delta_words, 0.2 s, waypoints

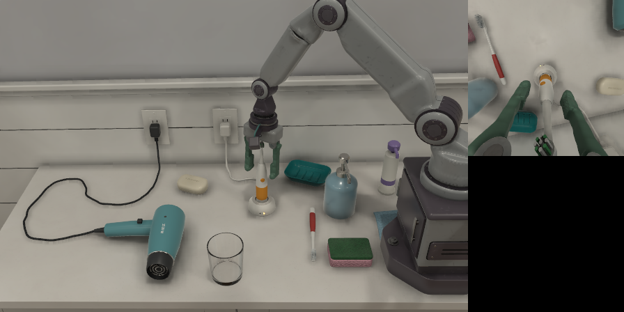R 43 728 1018, -4 100 -6, -85 0 53, 55. Camera 859, -2 56 83, 100 4 0

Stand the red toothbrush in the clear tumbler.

R right 0 tipaway 0 open 1
